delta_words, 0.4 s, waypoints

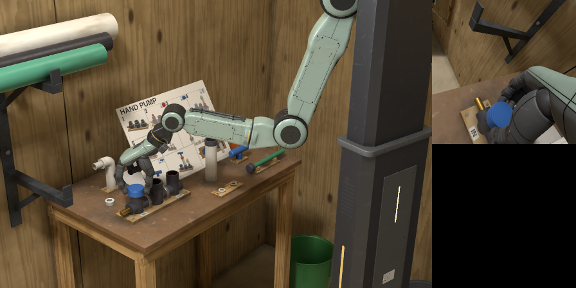R -249 929 1807, 0 100 0, -99 0 15, 44, tips 19 24 149, 31 87 150, 8 86 150, -14 51 68. Base. Camera 1801, 0 40 92, 100 0 0

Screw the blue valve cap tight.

R left 1 up 1 cw 27 close 15t503524495i499488498m500488497r500500499
